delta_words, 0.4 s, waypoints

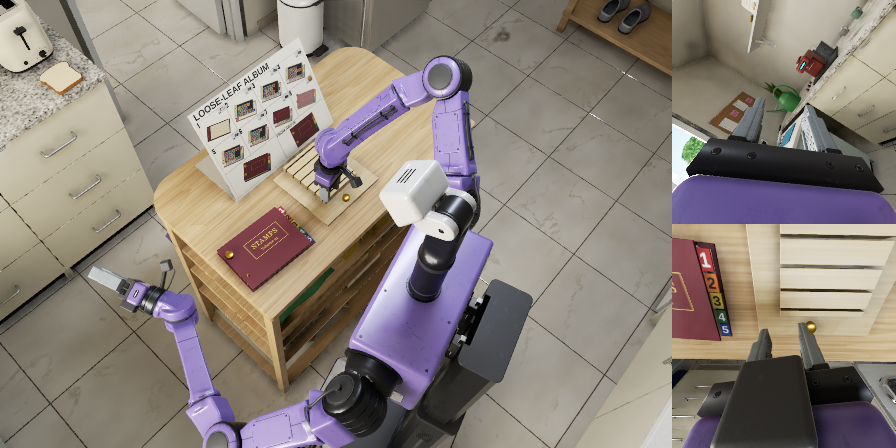R 27 1366 892, -1 100 0, 51 1 86, 40. L -512 1242 566, -91 -20 38, -5 93 37, 52. Base. Camera 1453, 3 87 50, 100 -3 0

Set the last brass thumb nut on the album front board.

R right 48 down 6 away 23 ccw 14 L right 0 tipaway 0 close 1 B500500500
